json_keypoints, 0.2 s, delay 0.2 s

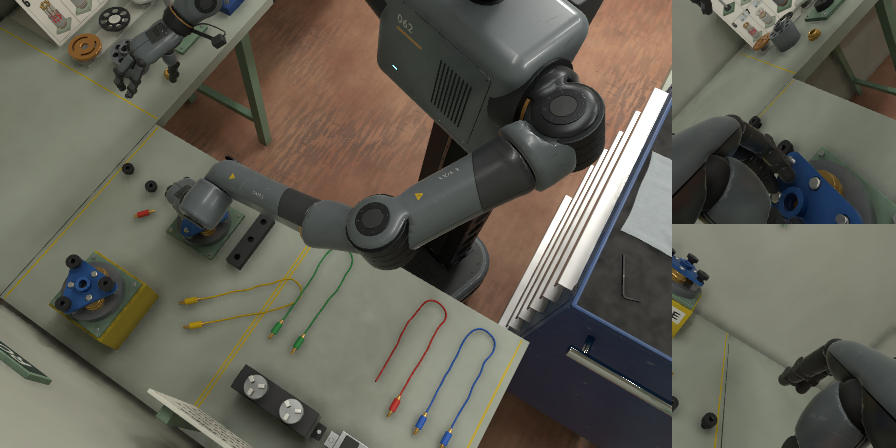R 451 -479 1070, 36 -9 -93, 93 -4 36, 90, tips 17 -6 123, 28 98 126, 6 103 124, -13 40 66. L 524 -230 944, 3 0 -100, -10 99 0, 31, tips 16 -23 123, 26 -70 124, 6 -71 124, -14 -43 56. Camera 598 357 2023, -24 -32 -92, -78 62 -1
{"right": {"points": [407.9, -468.7, 1181.7, 399.6, -477.0, 1050.2, 502.2, -481.1, 1090.2], "thumb": [17.3, -6.1, 123.0], "index": [28.2, 98.2, 126.0], "middle": [5.6, 102.9, 124.3], "ring": [-13.1, 40.4, 66.4]}, "left": {"points": [520.7, -230.1, 1063.7, 521.5, -204.9, 943.6, 526.6, -255.6, 943.8], "thumb": [16.1, -23.3, 122.8], "index": [25.7, -70.4, 124.0], "middle": [5.6, -71.1, 123.9], "ring": [-13.6, -43.1, 55.9]}}

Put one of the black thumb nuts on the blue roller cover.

{"right": {"points": [454.7, -428.3, 1147.3, 449.1, -438.1, 1022.6, 518.2, -427.0, 1039.4], "thumb": [16.9, 16.1, 123.6], "index": [26.7, 82.7, 124.7], "middle": [5.6, 82.1, 124.3], "ring": [-13.3, 40.2, 65.9]}, "left": {"points": [511.8, -186.7, 1120.5, 513.0, -163.2, 999.6, 524.7, -217.1, 1001.9], "thumb": [17.1, -21.1, 123.8], "index": [25.7, -71.9, 124.0], "middle": [5.6, -72.7, 124.4], "ring": [-13.5, -41.4, 62.7]}}
